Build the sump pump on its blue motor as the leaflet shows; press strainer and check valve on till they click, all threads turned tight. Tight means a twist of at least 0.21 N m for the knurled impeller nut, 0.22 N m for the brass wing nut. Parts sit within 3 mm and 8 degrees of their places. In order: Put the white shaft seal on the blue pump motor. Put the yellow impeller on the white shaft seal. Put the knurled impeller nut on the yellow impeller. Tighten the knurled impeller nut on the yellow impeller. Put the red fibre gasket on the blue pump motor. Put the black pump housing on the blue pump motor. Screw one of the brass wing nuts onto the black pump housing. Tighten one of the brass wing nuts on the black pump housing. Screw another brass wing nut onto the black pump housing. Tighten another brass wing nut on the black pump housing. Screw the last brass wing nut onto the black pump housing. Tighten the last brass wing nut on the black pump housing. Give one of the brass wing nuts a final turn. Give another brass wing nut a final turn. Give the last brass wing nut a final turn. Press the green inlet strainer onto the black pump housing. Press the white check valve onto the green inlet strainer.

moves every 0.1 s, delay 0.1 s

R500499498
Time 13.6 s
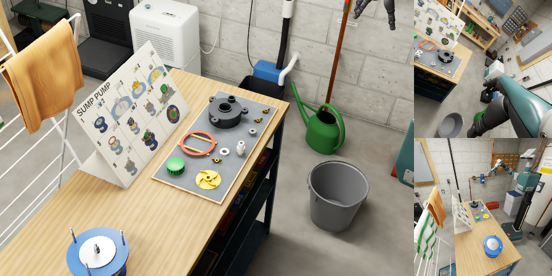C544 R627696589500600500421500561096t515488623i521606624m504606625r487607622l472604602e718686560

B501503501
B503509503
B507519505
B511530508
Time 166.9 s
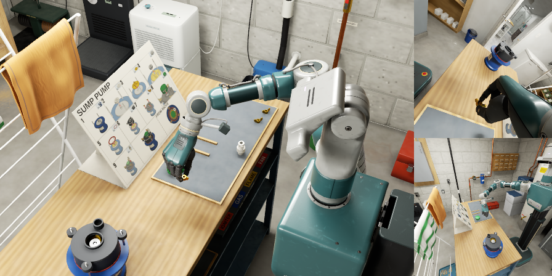C544 R476763488499600501437500422003t515534624i516560626m507544567r490541560l479541554e568703523

R465475447500523500500t500504499i500496499e466489498
R465474447500523500500
R465474447500523501500t500505499m500500501l500500501
R465474447500523501500
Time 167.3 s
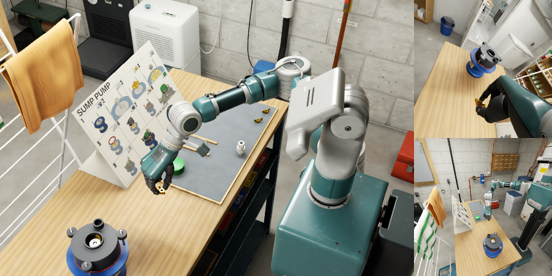C544 R464754470500600501419501442003t515534624i516560626m507544567r490542560l479541554e557700522

R465476447500523501500
R465479446500524500500
R464484445500524500500e438493470
R464489444500523501500e437494462
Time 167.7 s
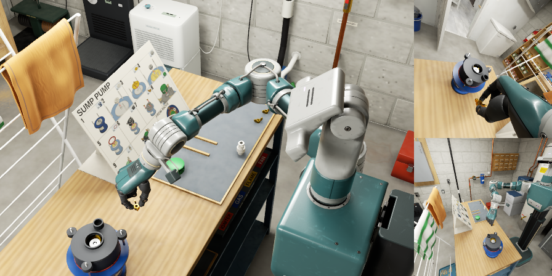C544 R448745447500600501404500473003t515534625i515560626m507544568r490542560l478541555e529696512

R464494443500523501500e438496454
R464498444500522501500e442498449
R465501445500522501500i501494498
R469504451500519500500t500507498i501492498m500500499l501500499
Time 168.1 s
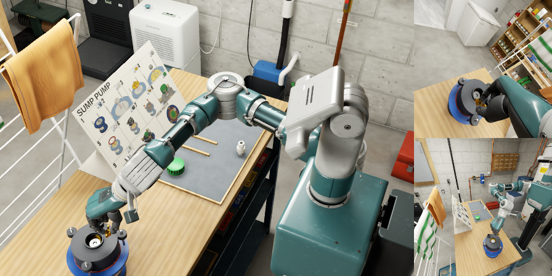C544 R435744427500600501400500500003t515534625i515560626m507544568r490542560l478541555e511695498

R475504460500516500500m500500498r499500499
R483506473500511501500t501507498i501493498
R491507485500506501500t501506498i501494498l500500499
R497506493500503501500t501505499i501495499
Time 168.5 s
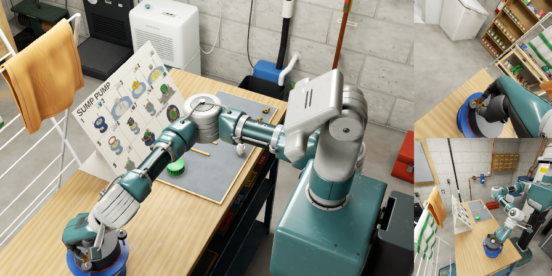C544 R426746413500600501402500520002t515534624i516559626m507544566r490542559l479541554e496697477

Rm500500501r500500501l500500501
hold
Rm500500502
hold
Rt500504499i500495498
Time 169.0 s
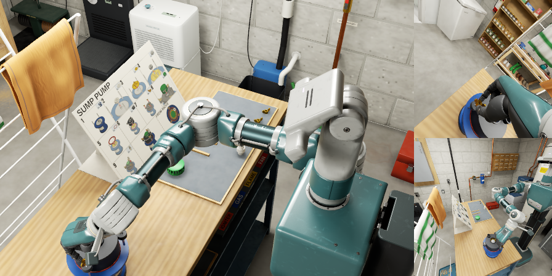C544 R425747412500600501402499521002t515534625i516560626m507544568r490542560l478541555e496697476

Ri500496499r500499501l501499501
Rt500503499i500497499m500500501r500499502
Rm500500502l501499502
R501500500r500500502
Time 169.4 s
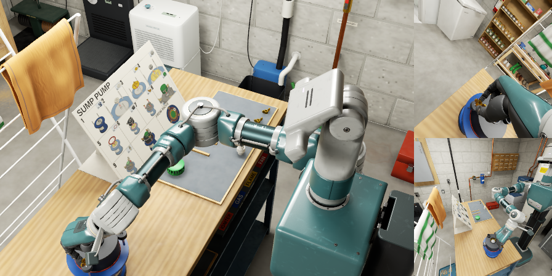C544 R425747412500600501402499521003t515534625i515560626m507544569r490541562l479540556e496697477

R501500501500500501500t501503499m500500502
R501501502l500500501
R501502501500500501500t501504499i501496499
R501503501500500501500t500506498i501495498m500500499r500500499l500500499
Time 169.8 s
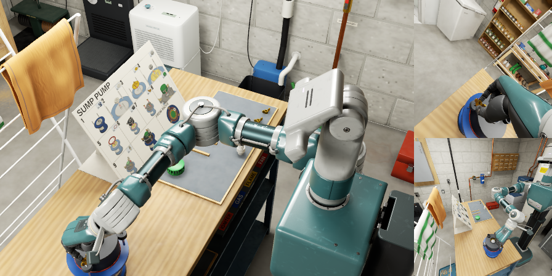C544 R425747413499600501402499521003t515534624i515560626m507544571r490541563l479539557e496698477

R501504500t500506499
R500505500499500501500m500500498r500500498l500501498
R500506500
R501505500
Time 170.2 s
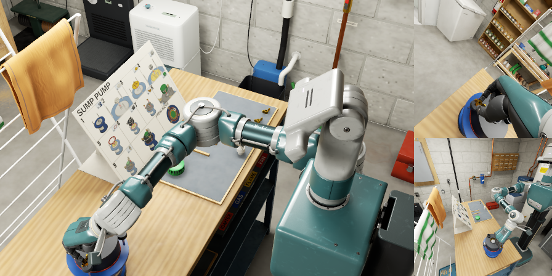C544 R425749413497600500402498521002t515534625i516560625m507544569r490541561l478540556e496699478

R501504499
R501502499
hold
R501500499
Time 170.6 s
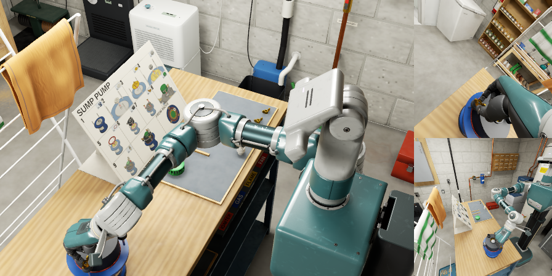C544 R425751414497600500402498521002t515535625i516559625m507544569r490541561l478540555e497700478

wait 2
Rt500502499i500498499
R501499498500500499500t500499500i500499500
R502498497500500497500i500501500
R504497496500500496500t500498500i500501500
R505497495500500496500t500497500i500502500e498494497
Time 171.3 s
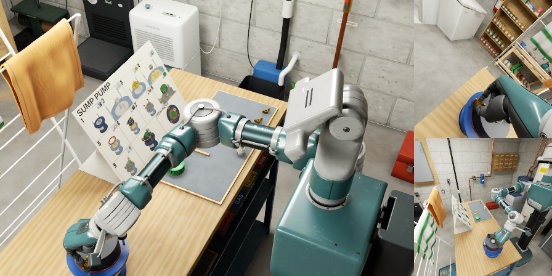C544 R426751413501600499402501521004t515534625i515563626m507544569r490541561l478540555e496700478

R505497496500499496500t500497500i500501499
R506497501500499497500t500492500i500505499m500500502r500500502l500500501
R507497506i500504499m500499503l501499503
R510498507m499499503r500500502
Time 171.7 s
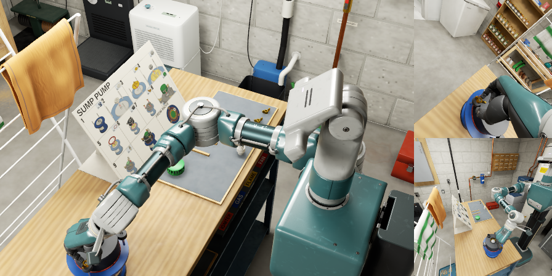C544 R428750413505600500402505521013t515528625i515569625m507544570r490541562l478540556e496698477

R512499505m499500502r500500502l501499503
R514500500i500499500m500500502r500500502
R515500497i500496500r500500502
R511494496i500494500m500500502
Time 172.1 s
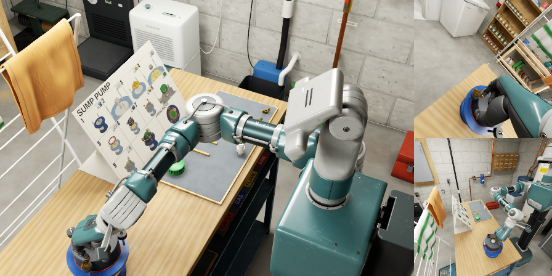C544 R432749415504600499402504521018t515525625i515574626m506543573r490541565l479539559e498698481

R504489494i501492499
R491489484i501492499
R483495473i501494499
R484505476i500498500e488502476
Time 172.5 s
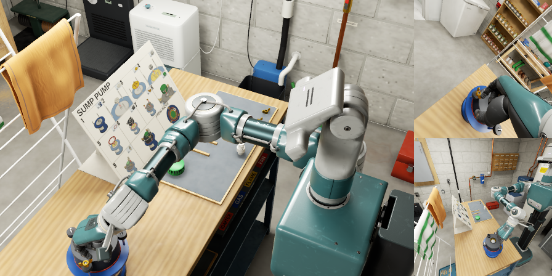C544 R431746410505600499402505521015t515525625i515567625m506543574r490541565l479539559e496697476

R492512489i500501500e495504489
R496511505
R496505512i500501500
R498500517
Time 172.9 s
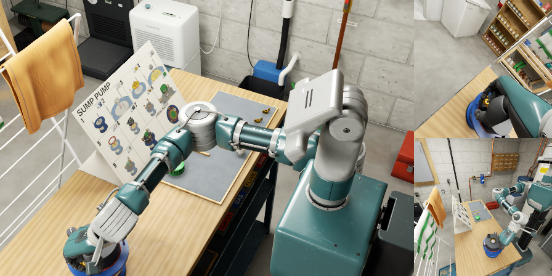C544 R428750408505600500402505521015t515525625i516567625m506543574r490541565l479539559e494698473

R503500518
R509500516500501500500i499502501
R514500513i498501500
R518501507
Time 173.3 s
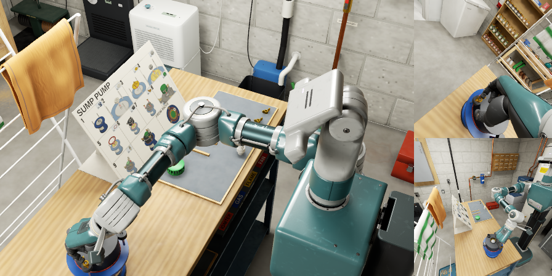C544 R429749413504600499402504521017t515525625i516571626m506543575r490541565l479539559e497698478

R518500500i499496499
R513494496i500494499
R504488493i500493499
R492489483i501493499e491491485
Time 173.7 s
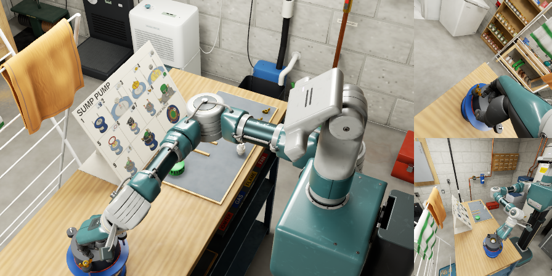C544 R434748415504600499402505522017t515525625i514571626m506543574r490541565l479539559e498698482

R483495473
R484505477i500499500
R491512490i500502501
R496511504
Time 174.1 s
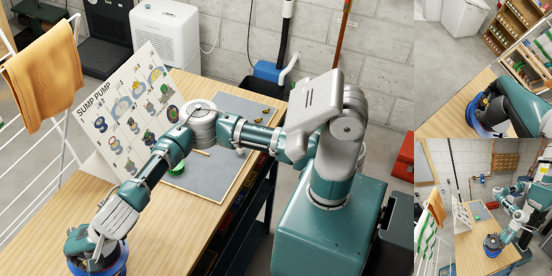C544 R429748407505600499402505521015t515525625i515567625m506543574r490541565l479539559e494696474

R496505512i500501500
R498500517
R503500519
R510500516
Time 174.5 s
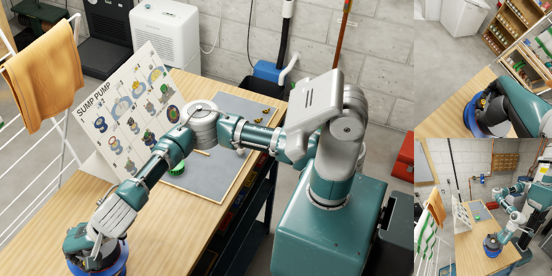C544 R427750411505600499402505521016t515525625i516569626m506543575r490541565l479539559e496698477

R514500512
R518500506
R518499500i499496499
R513494497i500494499e501493503
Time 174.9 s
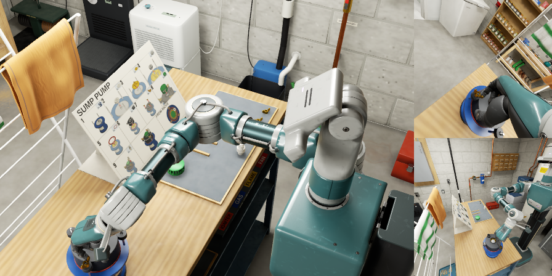C544 R432750415504600499402504521018t515525625i515573626m506543575r490541565l479539559e498699481

R504489493e498490498
R492488483i501494499
R483494473
R484505477i500498500
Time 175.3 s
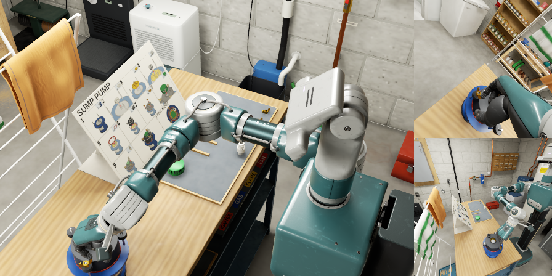C544 R432746411505600499402505521015t515525625i515567625m506543574r490541565l479539559e497696480

R492513490i500501501
R496511504
R496505511i500501500
R498500516
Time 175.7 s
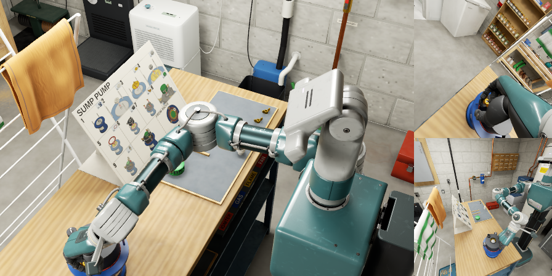C544 R428750408505600499402505521015t515525625i515567626m506543574r490541565l479539559e494698473

R503500519
R509499517i499502500
R514500513
R518500506
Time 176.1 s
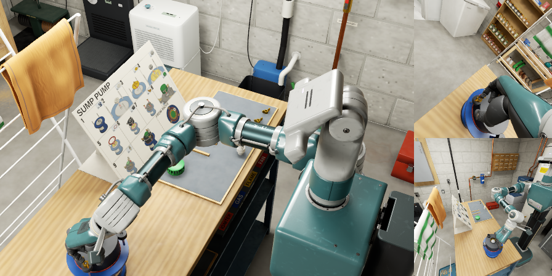C544 R429750414504600499402505521017t515525625i516571626m506543575r490541565l479539559e497698478

R518499500i499496499
R513494496e502494504
R504489493i500493499
R491489483
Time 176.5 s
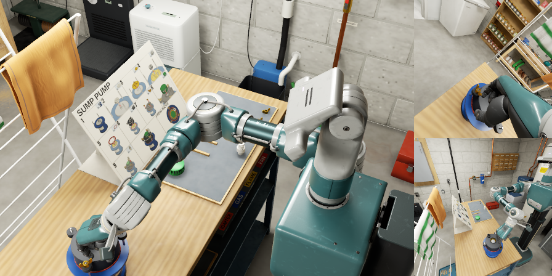C544 R434748415504600499402504521016t515525625i514570625m506543574r490541565l479539559e498697481

R483495473i500495500
R485505477i500498500
R492512490i500501500
R496511504i500502500
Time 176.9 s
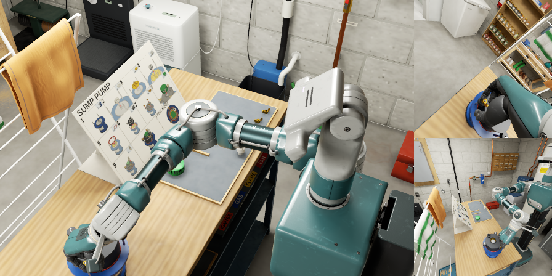C544 R429748407505600500402505521015t515525625i515566625m506543574r490541565l479539559e494697474

R495505511
R498500516
R503500519
R510500517i499502501e509498518
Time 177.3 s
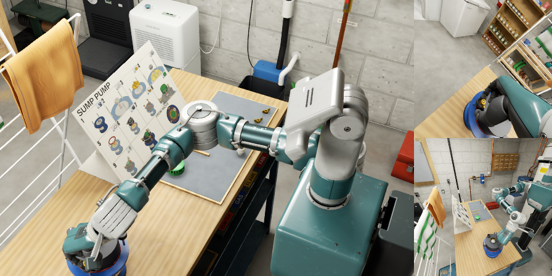C544 R427750411505600499402505521015t515525625i516567625m506543575r490541565l479539559e495699475

R514500513i499501500
R518501506i499500500
R517499500
R513494497i500495499
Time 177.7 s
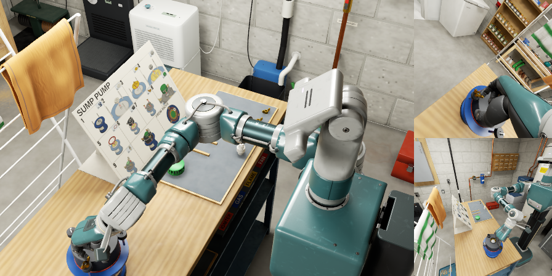C544 R432750415504600499402504521018t515525625i515573626m506543575r490541565l479539559e498698481

R505488494i500494499
R492489483i500493499
R483495473i501494499
R484506476i500499500
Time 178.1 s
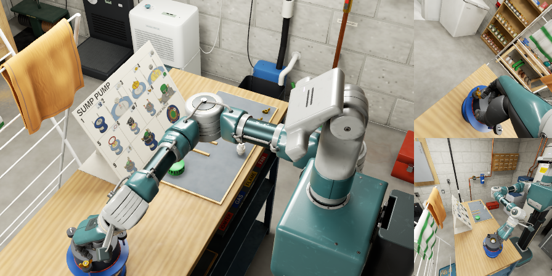C544 R432747411505600499402505521015t515525625i515568625m506543574r490541565l479539559e497697480

R492512489i500501500
R496511504e501504501
R496504512i500501500e502499505
R498500517
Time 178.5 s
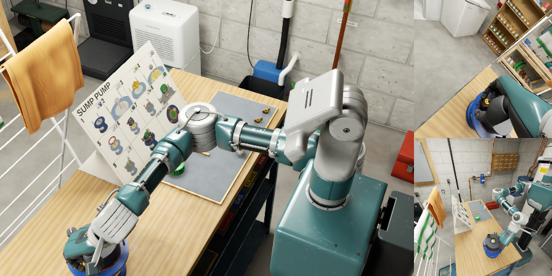C544 R428750408505600499402505521015t515525625i515567625m506543574r490541565l479539559e494698474

R503500519
R509499517
R513500514i499501500
R512500507i499499500
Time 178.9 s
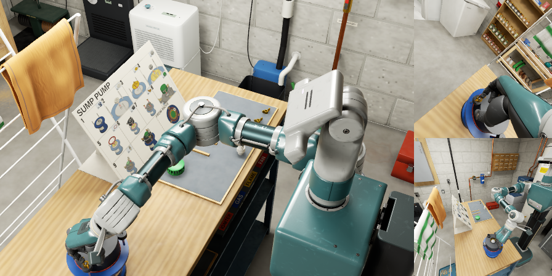C544 R429750413504600499402505521017t515525625i516571626m506543575r490541565l479539559e497698478

R507500502
Ri499495500
Ri500494499
Ri500493499
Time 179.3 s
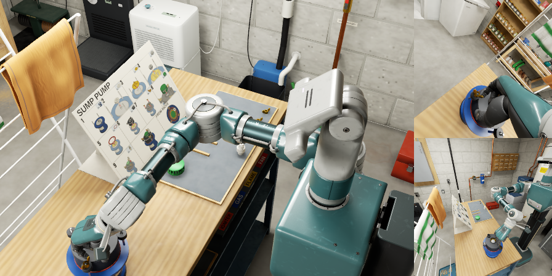C544 R431750415505600499402505521018t515525625i514572626m506543574r490541565l479539559e498698481

R504500499i501493499
R510500497e501497501
R513497496i501493499
R509491496
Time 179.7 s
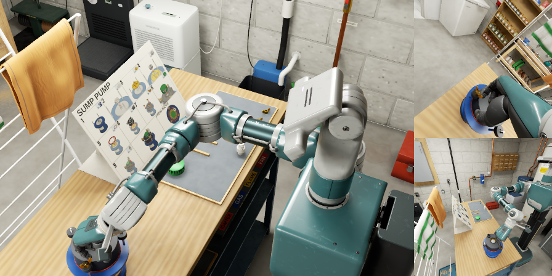C544 R433750415505600499402505521017t515525625i514570626m506543574r490541565l479539559e498698481

R499489490
R486490478
R482499474i500502500
R488509482i500504501
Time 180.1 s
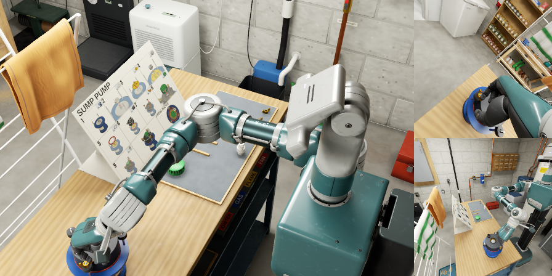C544 R431747410505600499402505521014t515525625i515564625m506543574r490541565l479539559e496696478

R494512496
R496508507
R496502514
R500500518
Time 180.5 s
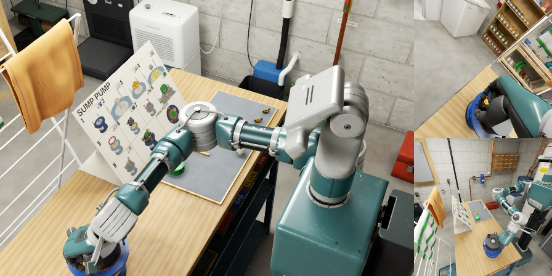C544 R428750408505600499402505521015t515525625i516567626m506543575r490541565l479539559e494698473

R506500518e507497515
R512500515i499501499
R516500510i498499499
R518500504
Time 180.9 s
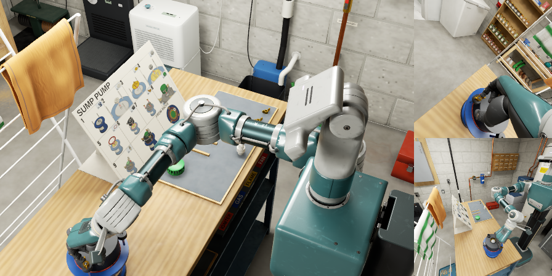C544 R430750415504600499402504521018t515525625i515573626m506543575r490541565l479539559e498697480

R516497498i499495499
R510492496i500494499
R499488490i501493499
R487490478i501494499
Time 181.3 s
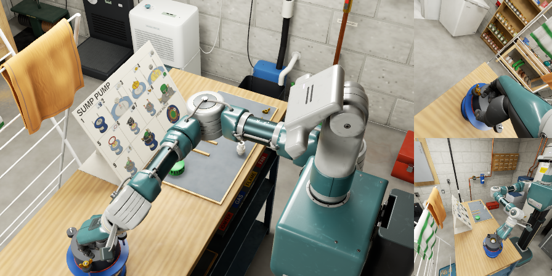C544 R434748415505600499402505522016t515525625i514569625m506543574r490541565l479539559e499697482

R482499472
R487509480i500501500
R494513496
R496508508i500502501e502501504
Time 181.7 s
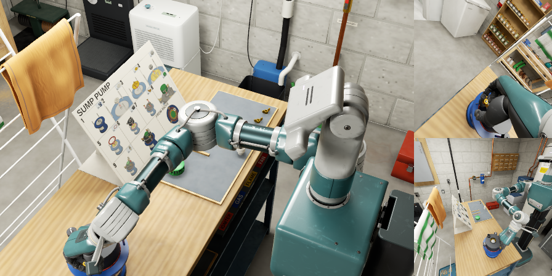C544 R428749406505600500402505521015t515525625i515567625m506543574r490541565l479539559e494697473

R496503514
R500499518
R506500518
R512500515i499501500
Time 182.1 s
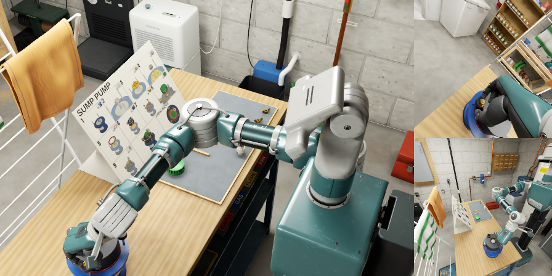C544 R427750411505600499402505521016t515525625i516569626m506543575r490541565l479539559e495697476

R516500510
R518500503i499496499
R516497498
R510491496i500493499
